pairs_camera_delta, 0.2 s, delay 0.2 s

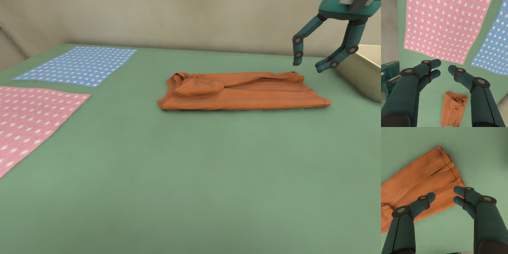R 300 -163 342, -2 66 75, 92 31 -25, 34, tips 0 -26 145, 12 25 147, -12 25 146. L -355 -142 169, 0 66 75, -7 -75 66, 14, tips 0 16 146, 12 -15 147, -12 -15 147. Base. Head 0 49. Camera 235, 0 -66 -75

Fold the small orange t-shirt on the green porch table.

R: position x=+10 y=+13 z=+16 rotation rx=+0.3 ry=-9.4 rz=-12.1 grip=+1 thumb thumb_x=+0 thumb_y=-1 thumb_z=+0 index index_x=+0 index_y=+0 index_z=+0 middle middle_x=+0 middle_y=+0 middle_z=+0 | L: position x=+0 y=+0 z=+0 grip=-1 thumb thumb_x=+0 thumb_y=+0 thumb_z=+0 index index_x=+0 index_y=+0 index_z=+0 middle middle_x=+0 middle_y=+0 middle_z=+0 | base forward=+0 left=+0 turn_left=+0.0
